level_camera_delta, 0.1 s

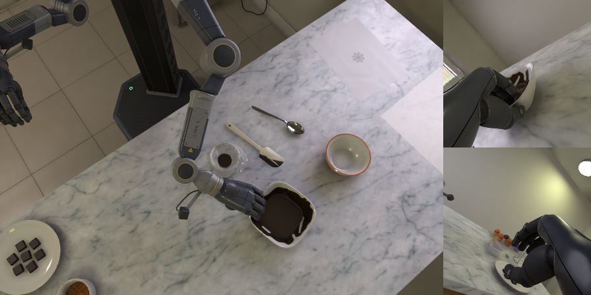R -531 823 393, 36 64 -67, 30 -76 -57, 32, tips 15 24 124, 21 70 125, 4 71 125, -12 71 122, -28 73 109. L 80 960 155, 47 86 -20, -79 51 34, 0, tips 16 -44 123, 20 -62 125, 4 -57 125, -13 -59 121, -27 -63 109. Camera 1003, -1 94 35, 100 1 0

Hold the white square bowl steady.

R500500500500500500499i500500500m500500500l500500500 L489499498500501500499t502478489i500513495m500508496r500502499l500501501
